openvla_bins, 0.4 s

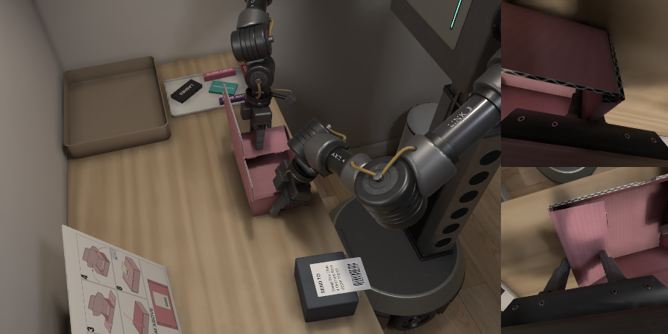R 16 -80 1259, -4 74 67, 23 66 -72, 55. L 61 102 1163, -44 67 60, 24 73 -64, 9. Camera 1770, -3 -65 -76

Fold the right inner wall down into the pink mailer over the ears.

129 136 145 133 100 154 86 128 128 128 128 128 128 21
